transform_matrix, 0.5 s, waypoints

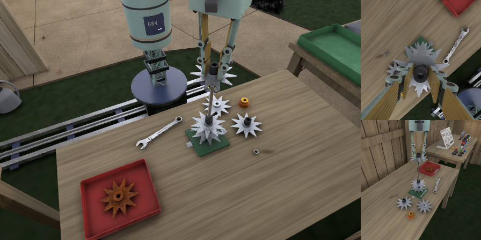R 949 -63 365, 0 0 -100, -80 -60 0, 35. Camera 1362 -327 741, -58 21 -79, 39 92 -4
matrix: 0.604 -0.797 0.001 0.949 -0.797 -0.604 0.002 -0.063 -0.002 -0.002 -1.000 0.365; gripper: 0.035

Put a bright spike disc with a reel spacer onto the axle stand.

matrix: 0.604 -0.797 0.000 0.950 -0.797 -0.604 0.003 -0.063 -0.002 -0.002 -1.000 0.235; gripper: 0.024
